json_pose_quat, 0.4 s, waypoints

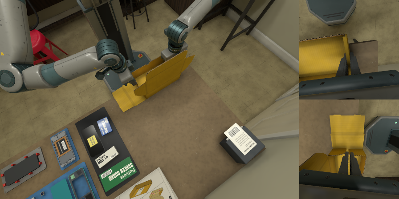R 489 -105 92, 1 19 -98, -99 14 2, 6. L 497 135 20, 0 0 -100, 0 100 0, 9. Base. Camera 834 -189 718, -33 15 -93, 54 84 -6
{"right": {"position": [0.489, -0.105, 0.092], "rotation": [0.066, -0.653, 0.751, 0.068], "gripper": 0.006}, "left": {"position": [0.497, 0.135, 0.020], "rotation": [0.002, -0.001, 1.000, -0.001], "gripper": 0.009}, "base": [0.000, 0.000, 0.000]}

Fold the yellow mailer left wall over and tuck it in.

{"right": {"position": [0.461, -0.166, 0.088], "rotation": [0.072, -0.407, 0.891, 0.189], "gripper": 0.000}, "left": {"position": [0.496, 0.139, 0.014], "rotation": [-0.001, -0.003, 1.000, 0.003], "gripper": 0.000}}
